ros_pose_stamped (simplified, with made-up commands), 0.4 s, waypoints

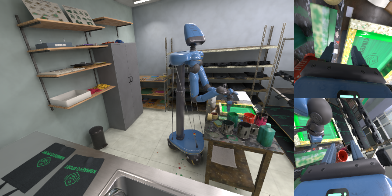R 500 -208 338, 67 61 -43, 67 -23 71, 46. L 480 -73 99, -1 -1 -100, 0 100 -1, 55. Base. Camera 243 -1805 909, -42 83 -36, 91 41 -9
right_pose: {position: {x: 0.4998, y: -0.2082, z: 0.3381}, orientation: {x: 0.576, y: 0.617, z: 0.534, w: 0.043}}
right_gripper: {position: 0.0460}
left_pose: {position: {x: 0.4797, y: -0.0728, z: 0.0987}, orientation: {x: -0.002, y: -1.000, z: 0.003, w: 0.003}}
left_gripper: {position: 0.0554}
base: {forward: 0.0000, left: 0.0000, turn_left: 0.000}

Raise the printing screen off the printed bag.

right_pose: {position: {x: 0.4994, y: -0.2084, z: 0.3382}, orientation: {x: 0.576, y: 0.617, z: 0.534, w: 0.043}}
left_pose: {position: {x: 0.5012, y: -0.0495, z: 0.0450}, orientation: {x: 0.003, y: -1.000, z: 0.002, w: -0.001}}
